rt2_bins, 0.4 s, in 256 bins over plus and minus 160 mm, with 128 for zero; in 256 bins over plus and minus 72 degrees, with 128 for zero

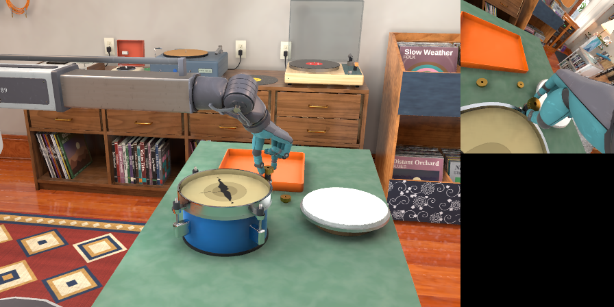R 819 -297 142, -2 0 -100, 90 44 -1, 9, tips 16 26 122, 15 66 123, 7 33 70, -8 29 64, -18 31 56. Base. Camera 443 -1351 592, 24 91 -35, 97 -25 0

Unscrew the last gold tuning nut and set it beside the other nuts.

0 128 127 128 128 128 45 219 128 126 127 128 131 128 128 129 131 128 129 133 128 127 132 128 128 128
